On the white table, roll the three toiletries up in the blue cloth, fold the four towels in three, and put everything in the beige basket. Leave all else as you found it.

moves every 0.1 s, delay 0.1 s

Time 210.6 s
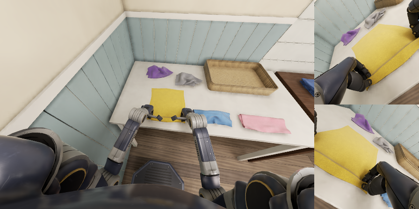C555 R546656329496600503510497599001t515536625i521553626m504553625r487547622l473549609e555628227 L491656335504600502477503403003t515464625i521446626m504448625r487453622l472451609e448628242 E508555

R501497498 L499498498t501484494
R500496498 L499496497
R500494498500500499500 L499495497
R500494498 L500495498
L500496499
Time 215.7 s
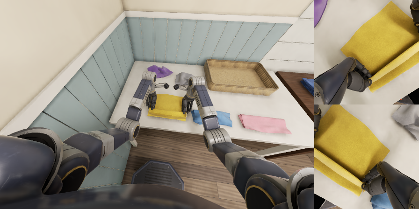C555 R549652340489575435508566575001t515536625i520551626m504552625r487547622l473549609e566610278 L494652349488575435483434427002t515465625i522448626m504449625r487453622l472451609e468611292 E508555

hold
Lt501483495
R500499501t501511496i500497499m500501500r500506500l498505501 L500499501t501490496i499502498m500498499r500495501l499495501
R501498502t501498498i501510500m499511500r500512500l497514501 L500498502t500502499i500488501m500489500r500487501l498487501
Rt500489499i501516501m500513500r500520500l499518500 Lt500510499i499489499m500484500r499479500l499481501
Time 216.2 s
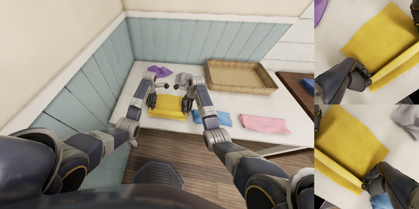C555 R549652341489576435508565575002t515536625i521553626m504553625r487550622l472552610e566610279 L494652350488575435483434426003t515464624i521447626m504447625r487450622l472448610e468610293 E508555

Rt500486500i500516500m500513500r501514500l501517499 Lt500513501i500484500m500485501r500484499l501482499
Ri500511499m500510500r501508499l502510499 L500499499i500490499m500491500r500490499
Rt500496500m500505500r500505500l501505499 Li500494500
Ri500501499 Lt500501500i500499500
Rl500501500
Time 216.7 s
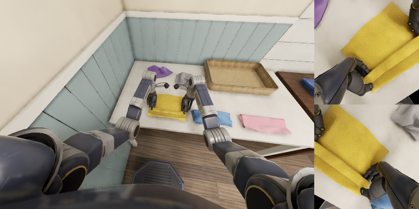C555 R549652341489576435508565575031t515523624i521570625m504569625r488569622l472572609e566610279 L494652350488575435483434426032t515476625i521430625m504430625r487430622l472428609e468610293 E508555

hold
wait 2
R500496503502500499500 L500496503503500500500
R501493508506500499500 L501492508506500499500
R501490512509499499500 L502490512508500498500
R502489514510500499500 L502489514510500497500
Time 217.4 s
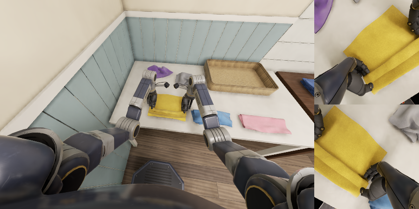C555 R549651343490578439508562578031t515523624i521570625m504569625r487570622l472572609e566610279 L495650352489578439483438424031t515476625i521430625m504430625r487430622l472428609e468610293 E508555

R502489516511500499500 L502489515512500497500
R502490516512500499500 L502491516512500498500
R502491516512500499500 L502492516512499498500
R502492516512500499500 L501492516512499497500
R501493517513500498500 L501492516512500497500
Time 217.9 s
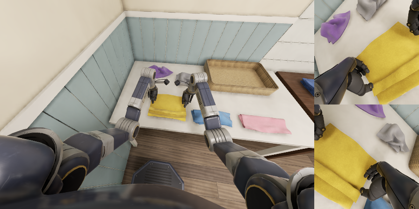C555 R551645355492591458509542590031t515523624i521570625m504569625r487570622l472572609e567610279 L497645363494591459480459411031t515476625i521430625m504430625r487430622l472428609e467611292 E508555

R501494517513500498500 L501493517512500497500
R501494515511500499500e504501498 L501495516511500497500
R502496513510500499500 L501496514510500498500
R502497511508500500500 L501496510508500499500
R501497507506500500500 L500497507506500499500
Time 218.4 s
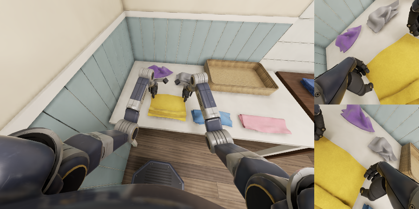C555 R552643364495597477510523597031t515523624i521570625m504569625r487570622l472572609e568611277 L498643372498597477478477405031t515476625i521430625m504430625r487430622l472428609e466612291 E508555

R500498503 L500499503
hold
hold
hold
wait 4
R497498489504500500500t500493500i500507500m500507500r500508500l500507500 L499498491503500499500t500507500i500493500m500493500r500492500l500493500
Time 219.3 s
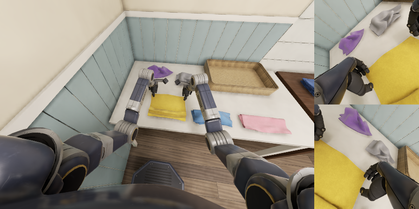C555 R552642366495598482510518598031t515523624i521570625m504569625r487570622l472572609e568612277 L498642375499598482478482404031t515476625i521430625m504430625r487430622l472428609e466613290 E508555

R495497478507500499500 L498497482507500498500
R494497469510499499500m500506500 L497497473510500498500
R494497465512499499500t500498500 L497497468511500497500
R493498464512499499500 L496499466512501497500
R493500464512499499500 L495501466512501497500
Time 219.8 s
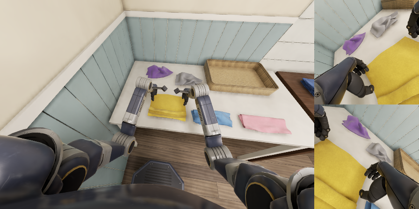C555 R550641355496600497510503599045t515517624i521577625m504577625r487578622l472579609e566621260 L497641365503600496478497403045t515483625i521423625m504423625r487422622l472421609e462621276 E508555

R494504463513500499500 L495504465512500497500
R494507464513500499500 L494507465512500497500
R496512473511500499500 L495512474510500498500
R498517486508500500500 L498516486508500499500
R500518496505500500500 L500518496505500499500
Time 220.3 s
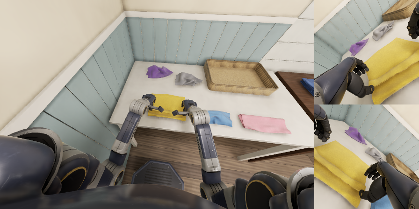C555 R547645337499597523509478597045t515516624i521577625m504577625r487578622l472579609e555628226 L494645348509598520478522405045t515483625i521423625m504423625r487422622l472421609e450628246 E508555

R501516501503500499500 L501517501503500499500
R500509502 L500509501
hold
hold
L500499499
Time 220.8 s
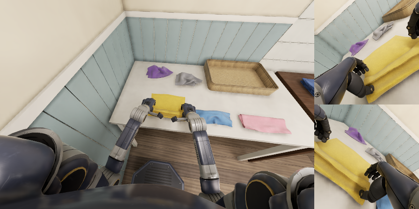C555 R547651337499596526509474596045t515516624i521577625m504577625r487578622l472579609e554627223 L494651348510596524478526406045t515483625i521423625m504423625r487422622l472421609e449628243 E508555

R500500499
R501501502 L500500502
R501501506 L501500506
R502500511500500501500 L502500511
R502500515 L502500515
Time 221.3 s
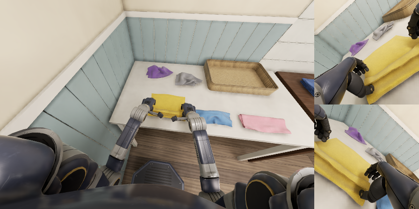C555 R547651339499596526509474596045t515516624i521577625m504577625r487578622l472579609e554627225 L495651349510597524478526406045t515483625i521423625m504423625r487422622l472421609e450628245 E508555

R503499516 L502499517
R503496516 L503496517
R502495516 L502495516
R502496516 L502496516
R502498516499500500500 L502499516500499500500
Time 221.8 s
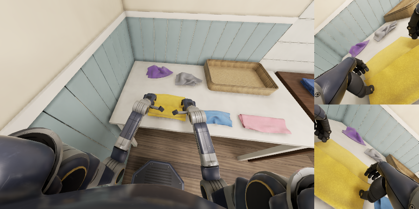C555 R549650349498597526509474596045t515516624i521577625m504577625r487578622l472579609e559628236 L496650360509597524478526406045t515483625i521423625m504423625r487422622l472421609e454628255 E508555

R502501516 L502501516499499500500
R503502517499500500500 L503501517498500501500
R503500517498500500500 L503500517497500501500
R503498517496500501500 L503499517496500501500
R502497517495500501500 L502497517496500501500
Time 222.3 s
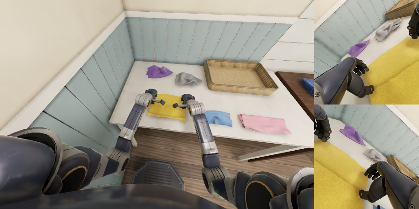C555 R550651357498597523509477597045t515516624i521577625m504577625r487578622l472579609e562626245 L498650368508597521478522405045t515483625i521423625m504423625r487422622l472421609e457626263 E508555

R502497518494500500500 L502496517494500501500
R503497518492500500500 L501497516492500501500
R503496517492501501500 L499497515493500502500
R502496515493501501500 L499497513493500502500
R502496512494501500500 L499496510494500501500
